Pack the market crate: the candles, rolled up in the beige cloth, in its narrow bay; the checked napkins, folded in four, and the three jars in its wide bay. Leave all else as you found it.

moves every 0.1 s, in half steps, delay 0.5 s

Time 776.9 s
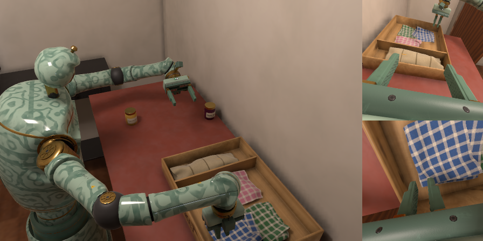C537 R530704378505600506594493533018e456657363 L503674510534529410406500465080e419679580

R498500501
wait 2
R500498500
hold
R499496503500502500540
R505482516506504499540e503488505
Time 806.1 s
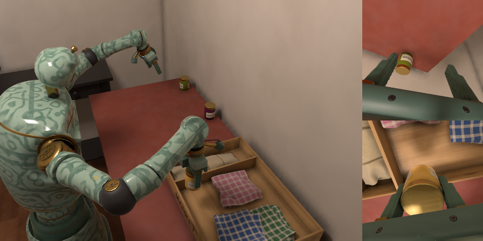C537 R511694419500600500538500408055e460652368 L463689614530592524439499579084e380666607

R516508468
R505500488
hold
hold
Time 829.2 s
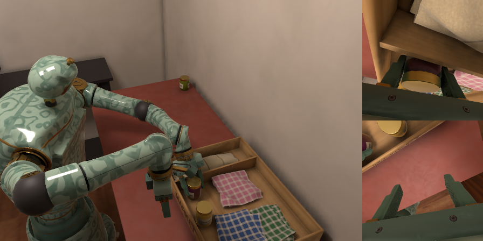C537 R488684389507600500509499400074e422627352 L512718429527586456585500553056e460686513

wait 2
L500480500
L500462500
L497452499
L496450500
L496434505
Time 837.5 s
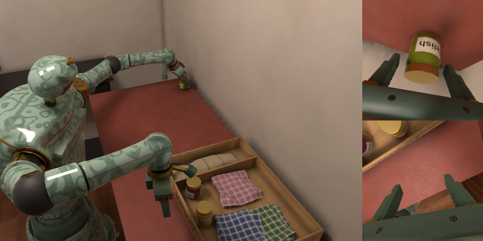C537 R488684389507600500509499400074e422627352 L504717630543586528445500583078e411674598

L500498500500500500492
hold
L500498500500500500492
L500498500500500500492
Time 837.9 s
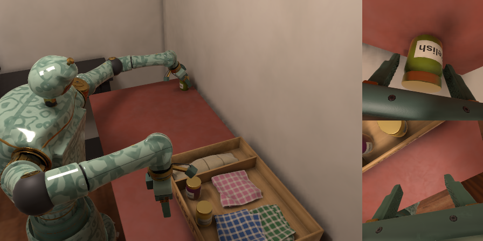C537 R488684389507600500509499400074e422627352 L505720631543586528445500583078e412674597

L499498498500500500492
L497500499500500500492
L498500501500500500492
hold
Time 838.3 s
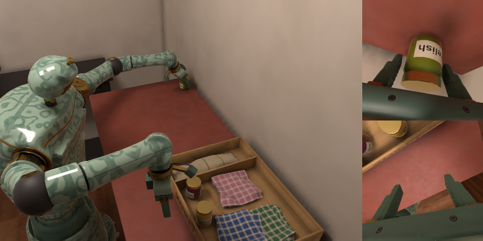C537 R488684389507600500509499400074e422627352 L506719631543586528445500583070e412674597

hold
L498500501500500500492
hold
hold
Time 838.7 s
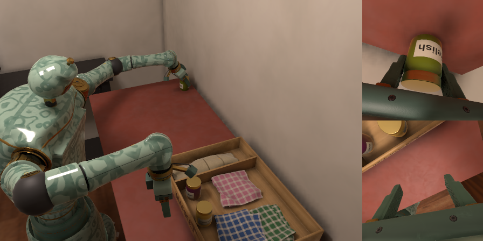C537 R488684389507600500509499400074e422627352 L506719631543586528445500583056e412674597

L496486498
L495472496
L494460494
L494458494
L494460494e497486502
L496462489e494484501
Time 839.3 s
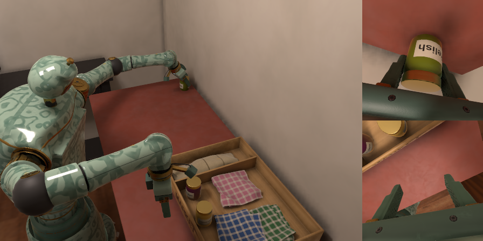C537 R488684389507600500509499400074e422627352 L505719631542586528445500583056e412674597

L496458465500506500500
L497452439500510500500
L496448426500512500500
L497448423500514500500
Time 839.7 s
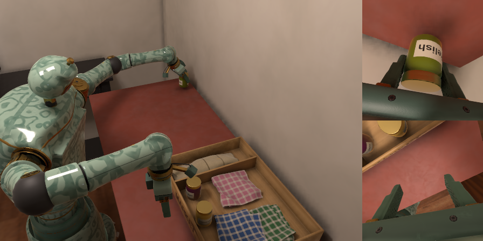C537 R488684390507600499509499400074e422627352 L504711630543586528445500583056e411672598

L498450422499514498500
L500452421500514500500
L504466416498514501500
L509480409498516501500
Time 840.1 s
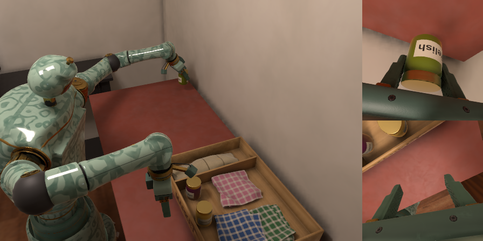C537 R488684389507600499509499400074e422627352 L504702620544586526449500586056e409669599

L512490405500516500500
L513492404500518500500
L513492404500518500500
L512490405500516500500
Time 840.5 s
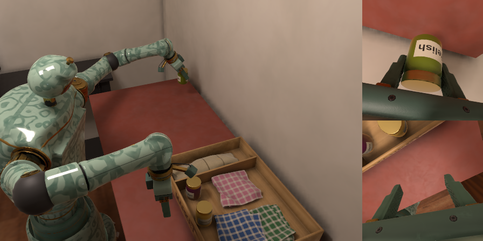C537 R488684390507600499509499400074e422627352 L504694606547586523457499590056e409668599

L512490405499516498500e531496486
L512490405497518499500e535494484
L511490408498518501500
L512492405500516500500
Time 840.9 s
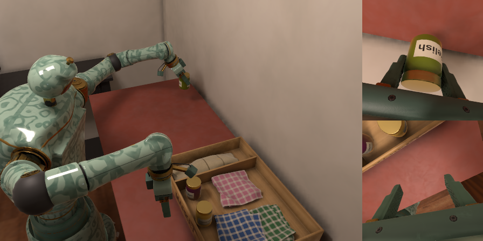C537 R488684389507600499509499400074e422627352 L506692587549586517468499595056e413669597

L512492405500516500500
L512490405500518500500
L511490408500518500500
L512490405500516500500
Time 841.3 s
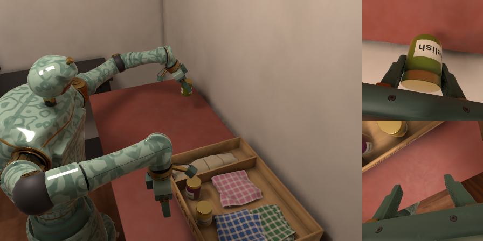C537 R488684389507600499509499400074e422627352 L509691567551586510480500598056e420668594

L510492406500516500500
L511496403499518498500
L511498403499518498500
L512498402500518500500
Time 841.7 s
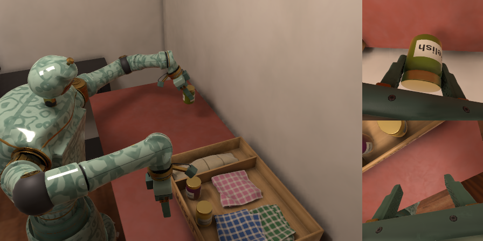C537 R488684389507600499509499400074e422627352 L512689545551586504493500600056e432668586

L512496402500518500500
L511496403499518498500
L511496403499518498500
L512496405500516500500
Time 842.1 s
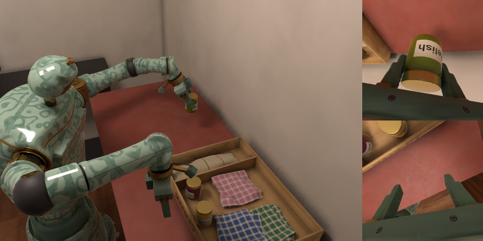C537 R488684389507600499509499400074e422627352 L514689528552586498504500600056e440667580

L512498405500516500500
L511498403499518498500
L511496403499518498500
L511496403499518498500
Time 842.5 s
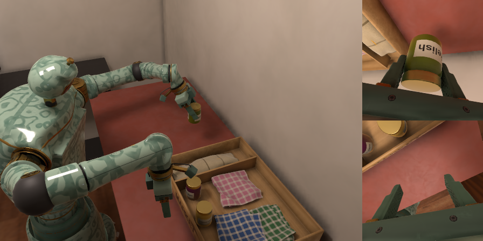C537 R488684389507600499509499400074e422627352 L517689505551586491518500598056e451667566

L513496404499518498500
L512496405499516498500
L513498407499514498500
L512500410499512498500
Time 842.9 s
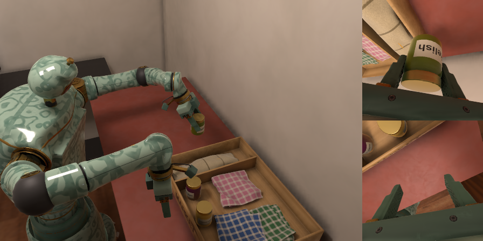C537 R488684389507600499509499400074e422627352 L520689485549586485530500596056e458666551

L513502411499512498500
L511502412499512498500
L511502412499510498500
L513502411499510498500
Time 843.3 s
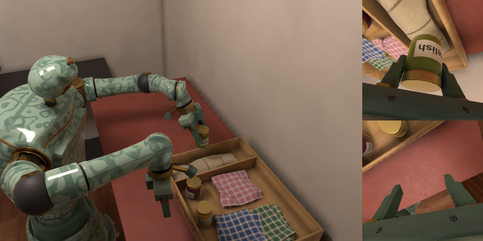C537 R488684389507600499509499400074e422627352 L522689468547586480539500592056e461666539

L515502410499510498500
L513502416499510498500
L509504439499508498500
L505506465
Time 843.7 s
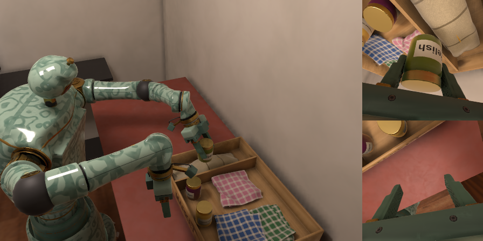C537 R488684389507600499509499400074e422627352 L525690446545586475548500588056e463665517

L504508479499502498500
L504508479500504500500
L503508477500504500500
L501508478
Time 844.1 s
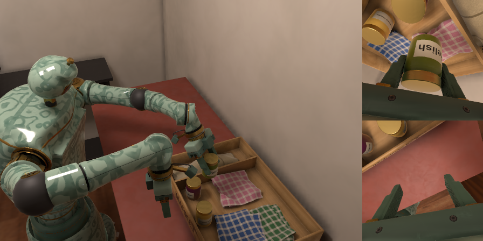C537 R488684389507600499509499400074e422627352 L528692431543586473554500584056e460663502

L500504488
hold
L498496501
L498496501500502500500
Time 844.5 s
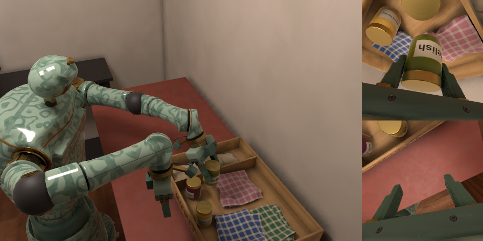C537 R488684389507600500509499400074e422627352 L529694425542586471556500583056e455662491

hold
hold
hold
hold
hold
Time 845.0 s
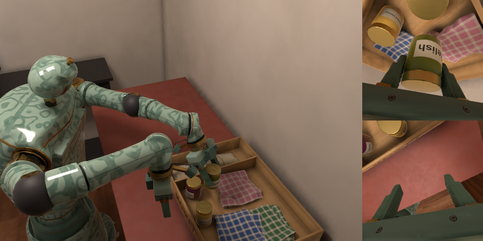C537 R488684389507600500509499400074e422627352 L529695423542586471556500583056e454662488

L496496500
hold
L497498502
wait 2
L498514501
L497532499
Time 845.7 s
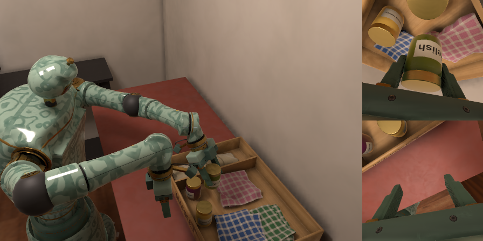C537 R488684389507600500509499400074e422627352 L529695423542586471557500582056e454662489

L498542501
L498538501
L498524501
hold
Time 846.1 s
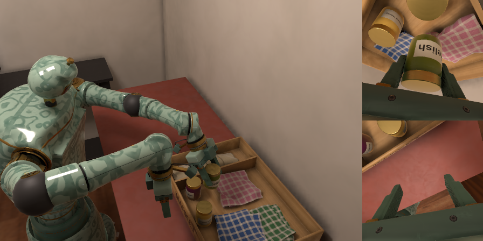C537 R488684389507600500509499400074e422627352 L528695423542586471557500582056e455663489

hold
hold
L497508499
L497520499
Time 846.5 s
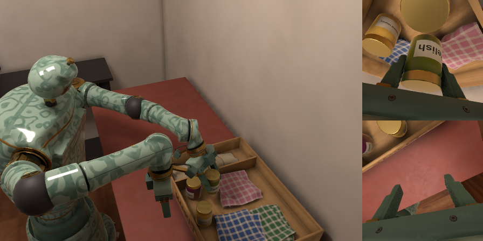C537 R488684389507600500509499400074e422627352 L528704423542586471557500582056e456668491

L498528501
L498526501
L498526501
L498524501
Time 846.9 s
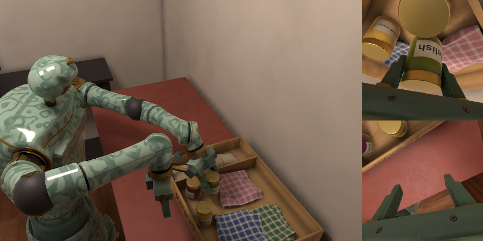C537 R488684389507600500509499400074e422627352 L528705423542586471557500582056e456668491

L498524501
L498522501
L498514501
L498506501
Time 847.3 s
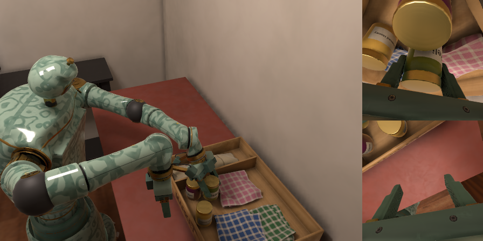C537 R488684389507600500509499400074e422627352 L528711423542586471557500582056e456671492

L500504500
L500504500
hold
hold
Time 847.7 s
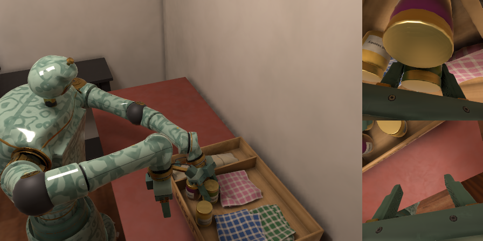C537 R488684389507600500509499400074e422627352 L528716423542586471557500582056e456675492

hold
L498498501
L498500501
hold
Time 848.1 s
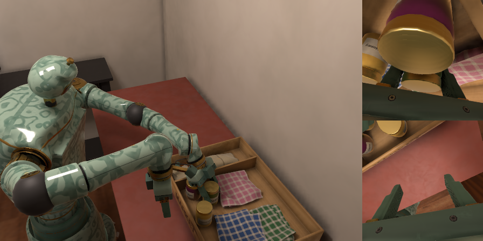C537 R488684389507600500509499400074e422627352 L529717423542586471557500582056e456675492

hold
L498500501500500500510
hold
hold
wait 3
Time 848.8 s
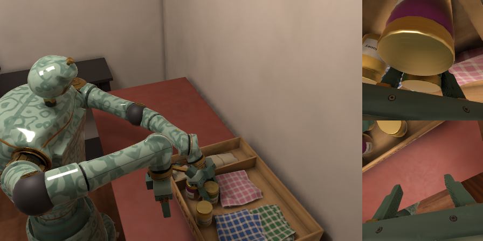C537 R488684389507600500509499400074e422627352 L528718423542586471557500582056e456675492

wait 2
L498480501
L498462501
L497454499
L497452499
L497430502e501456502
L494412506
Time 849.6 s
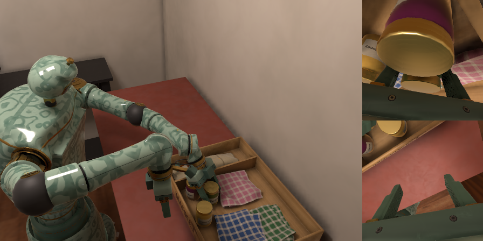C537 R488684389507600500509499400074e422627352 L528718423542586471557500582066e456675492

L494434506
L495474503
hold
L500500500
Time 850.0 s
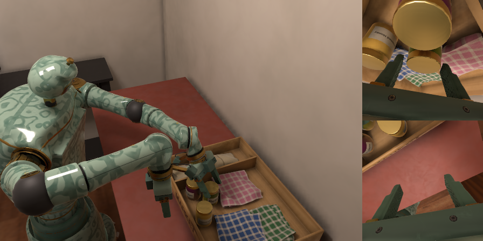C537 R488684389507600500509499400074e422627352 L528706423542586471557500582066e456669492

hold
hold
L492476526502504503540
L487456549506508506500
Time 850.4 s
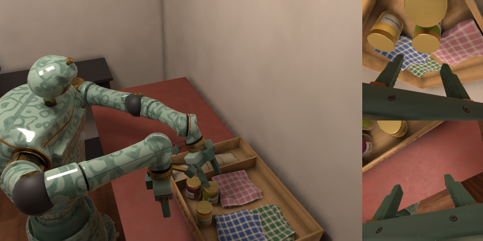C537 R488684389507600500509499400074e422627352 L528698424542586471557500582066e456664492

L484444563507512508500
L480446560508512509500
L481446559508512509500
L481446559508512509500
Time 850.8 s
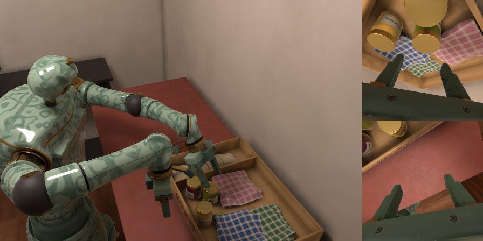C537 R488684389507600500509499400074e422627352 L527697424542586471557500582066e456664492

L481446562506512510500
L481446562508512509500
L480450569511512510500
L479454575512512512500
